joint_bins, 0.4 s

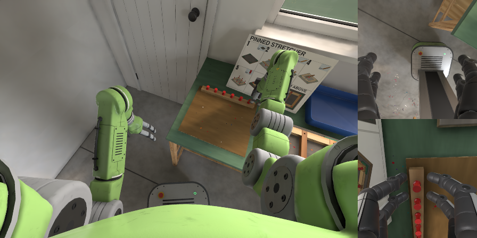R joints 27 26 38 37 136 126 -44, 568 -446 77, 0 0 -100, -89 46 0, 31, tips 19 -24 147, 18 24 146, -18 24 147, -18 -24 147. L joints -7 -57 91 83 110 160 -153, 352 163 146, 0 0 -100, 0 -100 0, 126, tips 18 74 147, 18 -74 147, -18 -74 147, -18 74 147. Torso joints 676. Base. Camera 98 -5 745, 48 -2 -88, -5 -100 0

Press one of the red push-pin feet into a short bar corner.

128 129 121 129 133 119 133 49 128 130 128 128 126 128 128 125 128 128 130 128 128 128 128 128 128 128 128 255 128 128 128 128 128 128 128 128 128 128 128 128 128 128 128 128
